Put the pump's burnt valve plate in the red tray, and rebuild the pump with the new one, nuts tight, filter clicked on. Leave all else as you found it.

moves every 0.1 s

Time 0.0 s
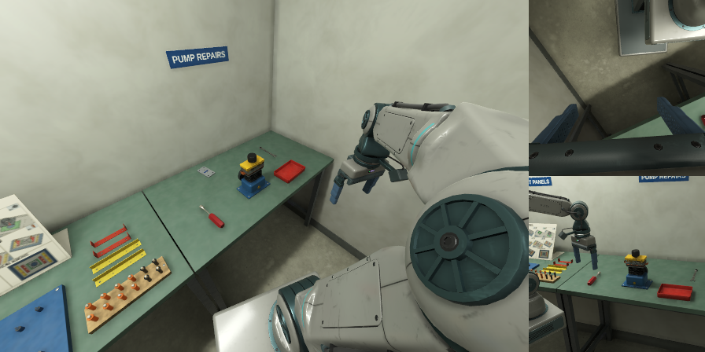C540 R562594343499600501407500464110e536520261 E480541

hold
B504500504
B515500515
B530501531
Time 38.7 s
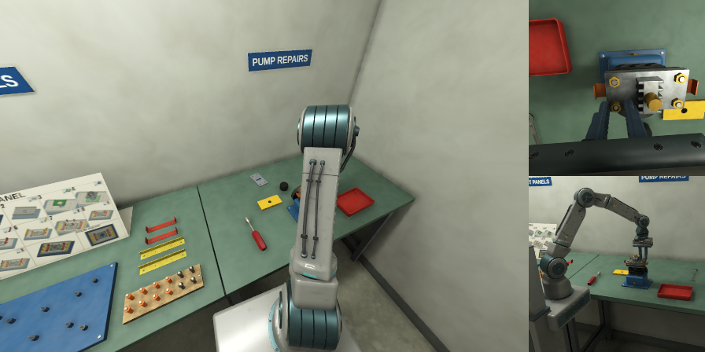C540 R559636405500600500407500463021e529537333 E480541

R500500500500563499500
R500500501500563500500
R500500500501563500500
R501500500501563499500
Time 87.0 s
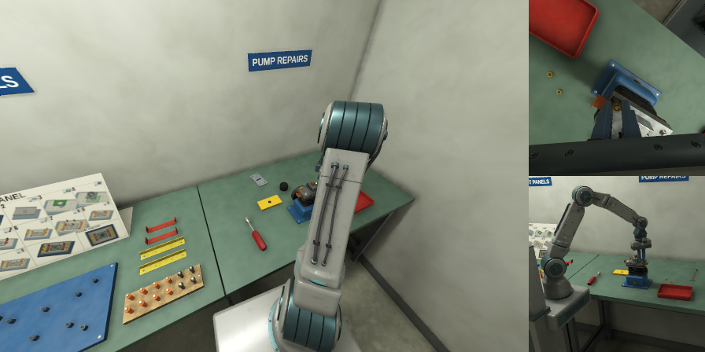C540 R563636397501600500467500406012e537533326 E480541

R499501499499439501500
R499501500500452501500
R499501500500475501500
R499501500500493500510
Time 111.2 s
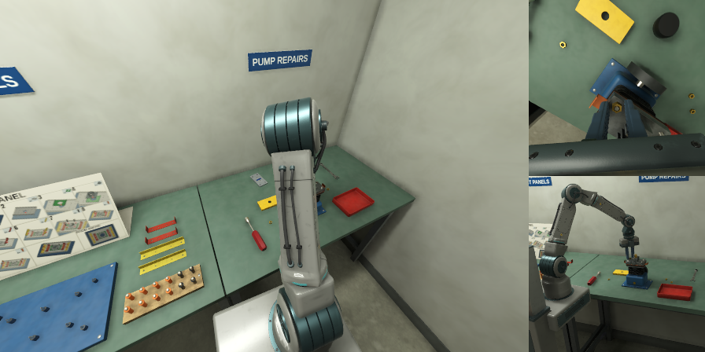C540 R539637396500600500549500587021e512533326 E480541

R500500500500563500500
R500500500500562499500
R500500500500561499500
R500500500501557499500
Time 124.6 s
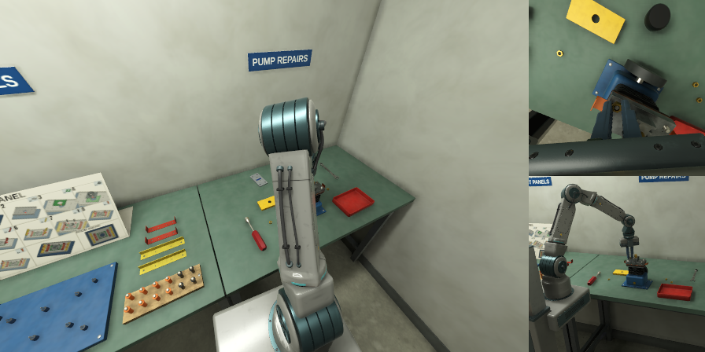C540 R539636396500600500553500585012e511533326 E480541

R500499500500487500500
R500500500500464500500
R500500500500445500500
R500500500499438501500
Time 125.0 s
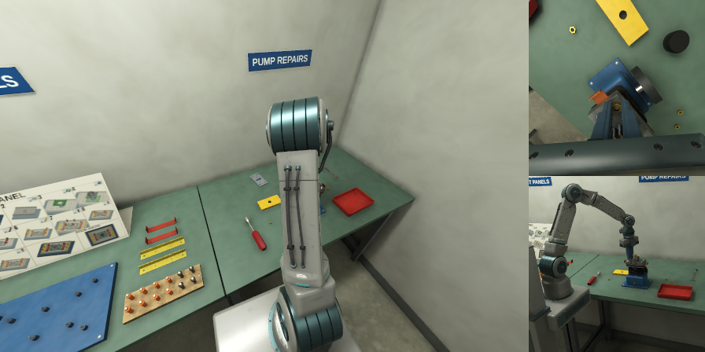C540 R539636396500600500502499600012e514532325 E480541

R499500500499437501500
R499500500499437500500
R499500500499437500500
R499500500499437501500
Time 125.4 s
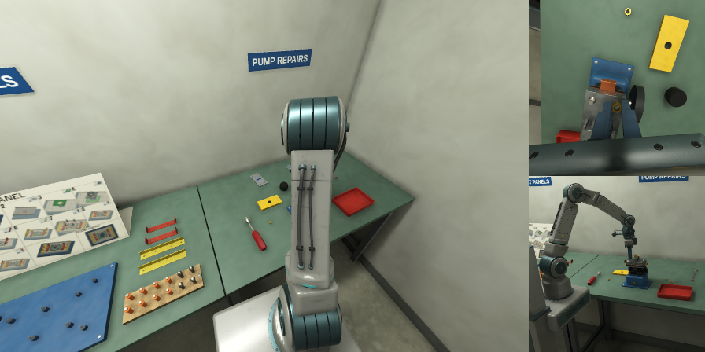C540 R539636396501600500425500566012e520531324 E480541

R500500500499437501500
R500500500499437501500
R500500500500437500500
R499500500500437500500
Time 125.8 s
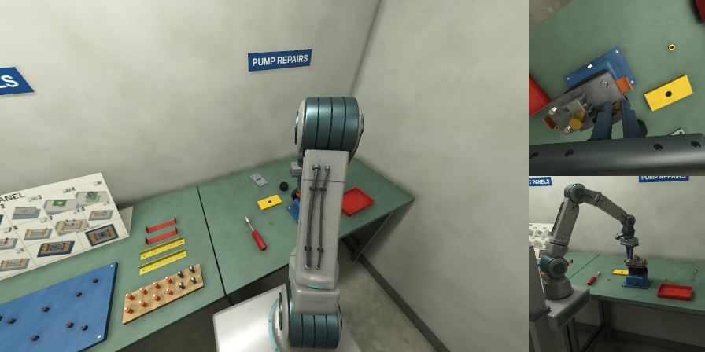C540 R539636396500600500401500484012e526530323 E480541

R499500500500437501500
R499500500499437501500
R499500500499438500500
R499500500499438500500
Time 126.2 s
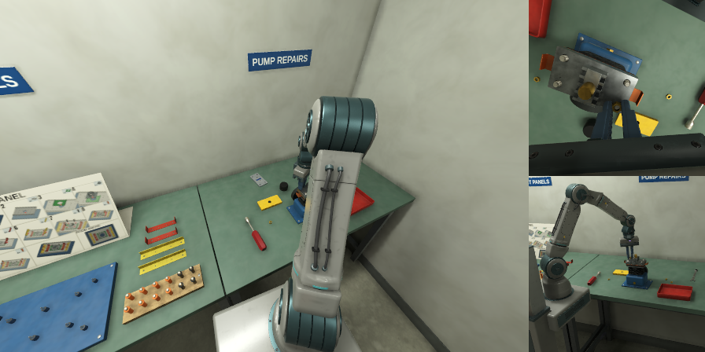C540 R539636396501600500449500414012e530530322 E480541

R499500500500437501500
R499500500500437501500
R499500500500447501500
R500500500500464500500
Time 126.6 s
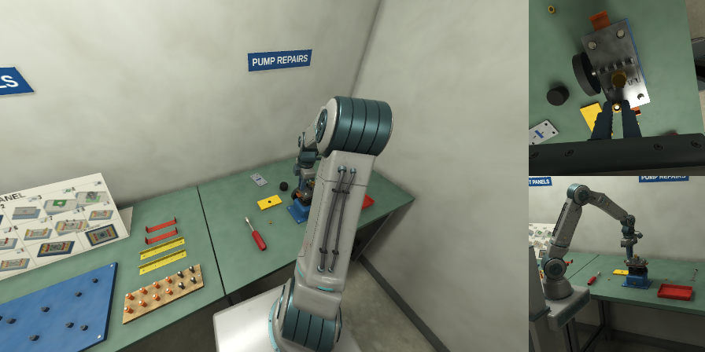C540 R539636395500600500525500403012e535530321 E480541

R500499500500481500500
R500498500500492500500
R500497500
hold
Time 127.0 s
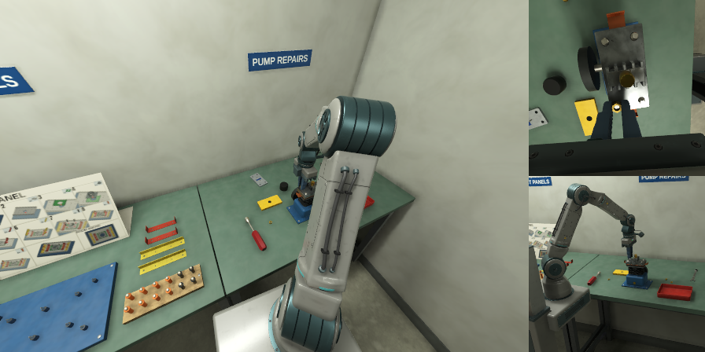C540 R539635395500600500536500407012e536530321 E480541

hold
hold
R497489499500503500500
R492480498500507500500
R476480493500515500500
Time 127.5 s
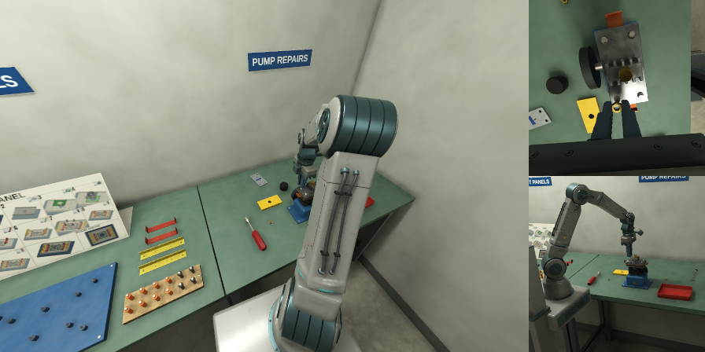C540 R538631395500600500532500405012e535529319 E480541

R459491489500524500500
R446502486500535500500
R441510485500542500500
R442521484500547500500
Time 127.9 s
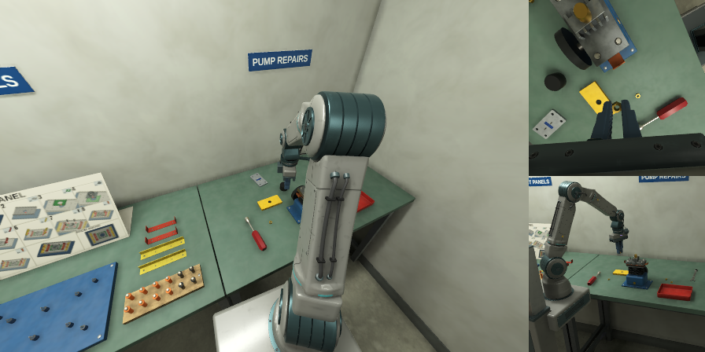C540 R519631390500600501488501401012e526526315 E480541

R446531485500550500500
R454542487500551500500
R463549490500551500500
R472556493500548501500
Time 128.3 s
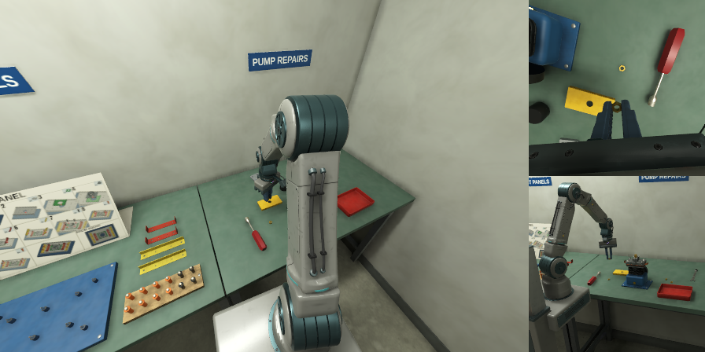C540 R500646384501600500427500431012e516529321 E480541

R480559495501545501500
R489558496501538500500
R495552498500530500500
R498539499500518500500
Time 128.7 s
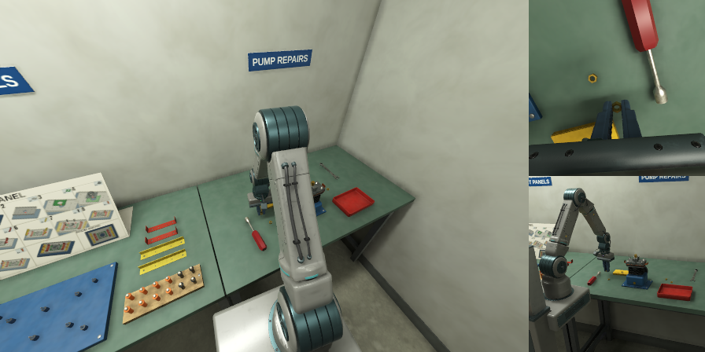C540 R494670383500600500402500478012e507539334 E480541

R500526500500509500500
R500513499
hold
R500500500
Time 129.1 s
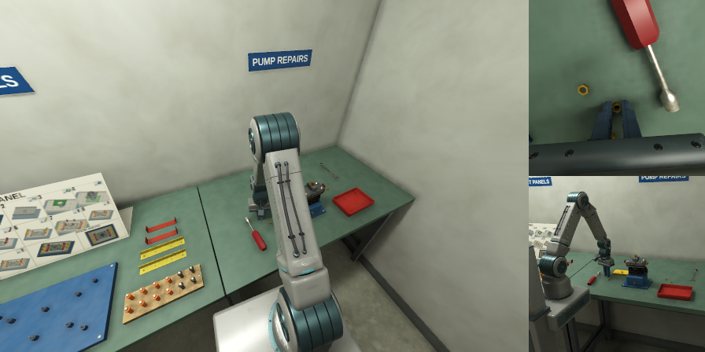C540 R494677382500600500401500486012e504543338 E480541

hold
hold
R500500500
R500501500
R500502500
R500502500
hold
hold
R500500500
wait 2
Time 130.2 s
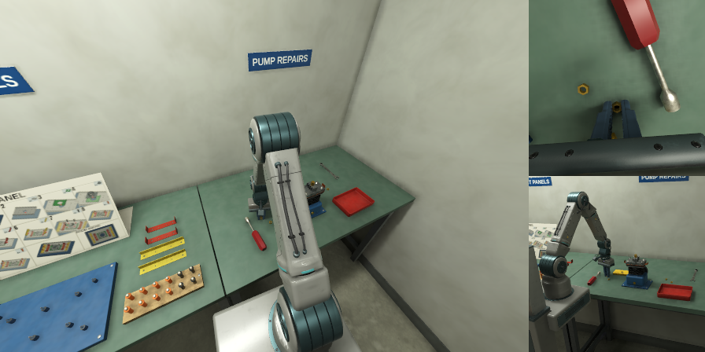C540 R494677383500600500401500486012e505543338 E480541

hold
R500500500500500500510
R500500500500500500509
hold
hold
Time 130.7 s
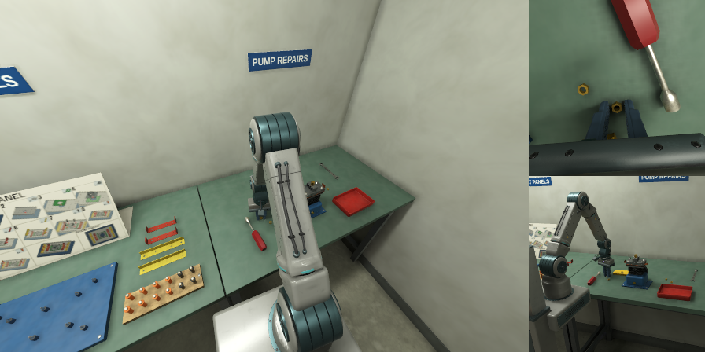C540 R494677383500600500401500486021e505543339 E480541

R500495500
R500484500
R502469501501500500540
R505453501501500500540
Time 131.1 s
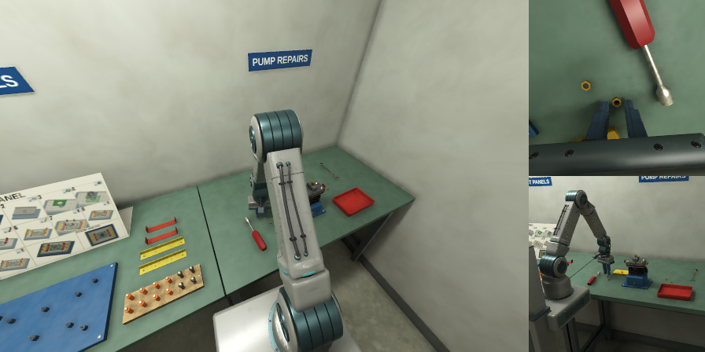C540 R494671383500600500401500486023e506540334 E480541

R510443502500503500540
R518440504500512500522
R526444507500524500500
R534450509500538500500
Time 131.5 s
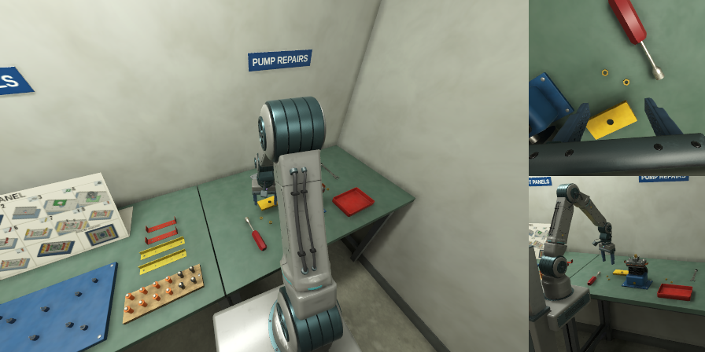C540 R500648384500600501400500502076e511529320 E480541

R540458509499548500500
R545467510500553500500
R550475512500553499500
R556482513500551499500
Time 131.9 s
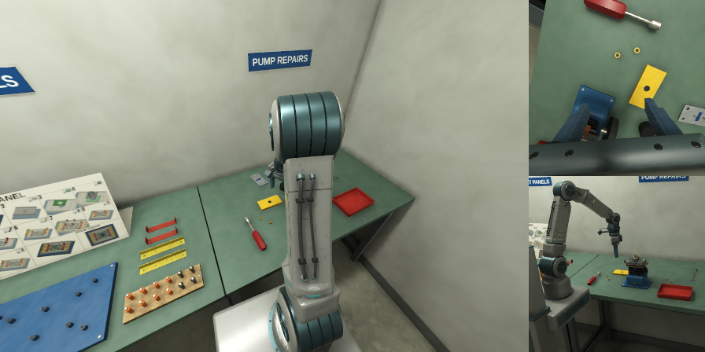C540 R518633388500600500425500566076e515527315 E480541

R559487514500542500500
R561494513500524500500
R558501512500509500500
R548513510
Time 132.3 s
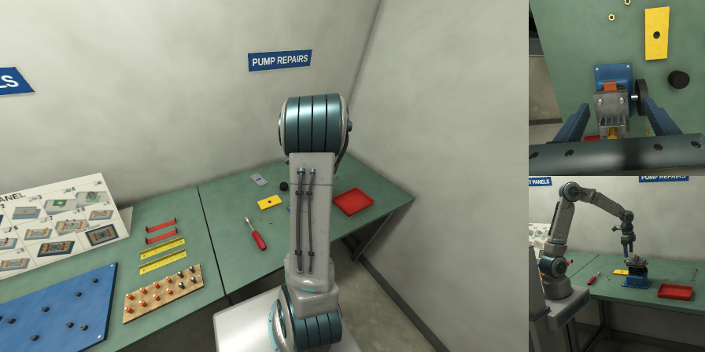C540 R542630394500600500457500590076e520529321 E480541

R533522508
R516527504
R505523501
R500513499
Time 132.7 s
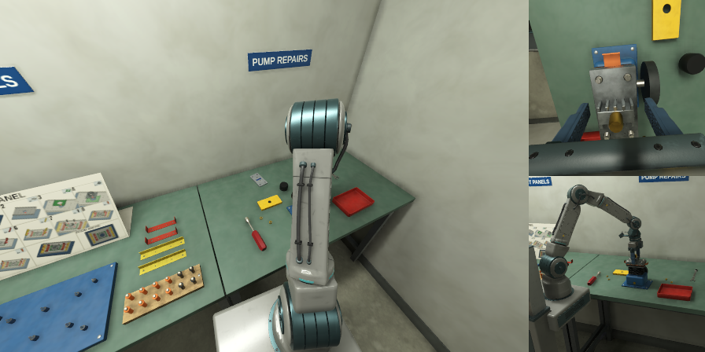C540 R551639396500600500457500590076e523533328 E480541

hold
hold
hold
R500500501
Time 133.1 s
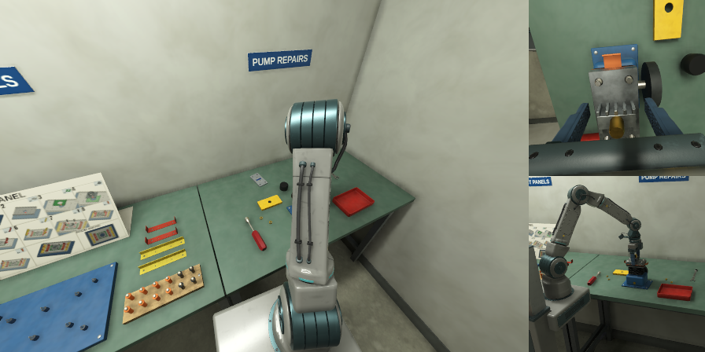C540 R551640396500600500456500590076e523533329 E480541

R501500501
hold
hold
hold
R500500500500500500460
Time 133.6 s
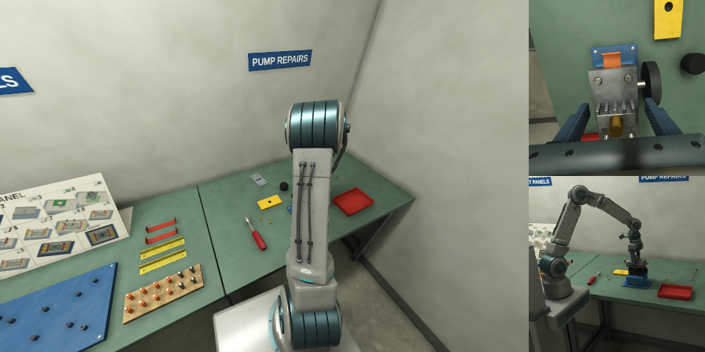C540 R551640396500600500456500590076e523534329 E480541

R500500500500500500460
R500500500500500500460
R500500500500500500490
R500500500500500500490
R500500500500500500490
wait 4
R500487500
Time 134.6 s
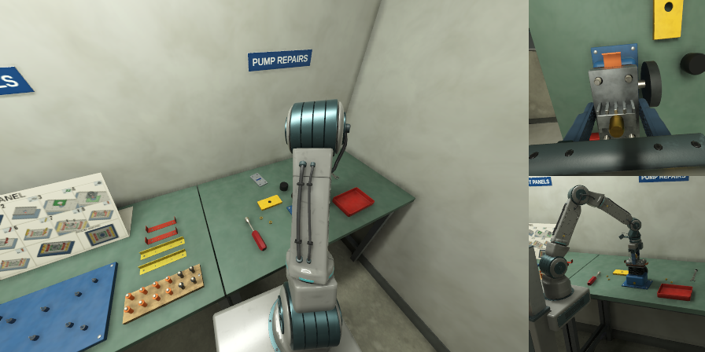C540 R551640396500600500456500590058e523534329 E480541

R499475500
R493468502
R483472506
R465481511
